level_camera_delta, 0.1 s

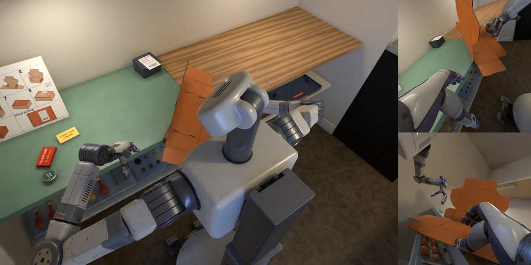R 106 997 913, -82 48 -32, -44 -88 -17, 40, tips 14 15 125, 21 69 125, 4 69 125, -13 70 122, -28 71 109. L -243 934 616, 26 97 -3, -14 0 -99, 96, tips 15 12 123, 21 -106 124, 4 -107 125, -13 -107 122, -28 -104 102. Base. Camera 1873, 2 77 64, 100 -3 0

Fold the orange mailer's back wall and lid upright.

R497516490494496513499t502502500i500500500m500500500l500500500 L500501501500500500500t500500501i500499500m500500500 B500500500
